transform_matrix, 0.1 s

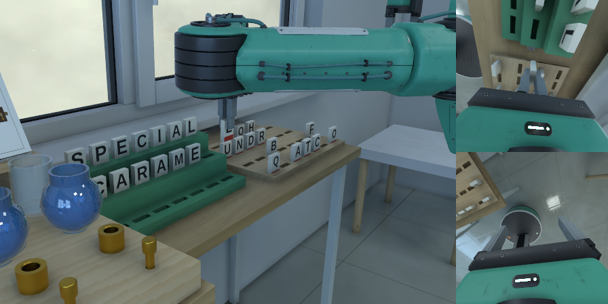R 467 -236 266, 0 0 -100, 0 -100 0, 110. L 534 349 92, 1 0 -100, 97 23 0, 11. Base. Camera -266 1002 369, 73 -60 -32, -63 -78 2
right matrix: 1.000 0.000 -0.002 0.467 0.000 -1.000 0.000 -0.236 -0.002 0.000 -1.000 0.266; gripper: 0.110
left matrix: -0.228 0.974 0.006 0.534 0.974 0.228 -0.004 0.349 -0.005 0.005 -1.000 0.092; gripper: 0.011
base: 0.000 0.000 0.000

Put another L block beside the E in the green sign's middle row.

right matrix: 1.000 0.000 -0.002 0.467 0.000 -1.000 0.000 -0.237 -0.002 0.000 -1.000 0.266
left matrix: -0.228 0.974 0.004 0.517 0.974 0.228 -0.002 0.395 -0.002 0.003 -1.000 0.090; gripper: 0.000
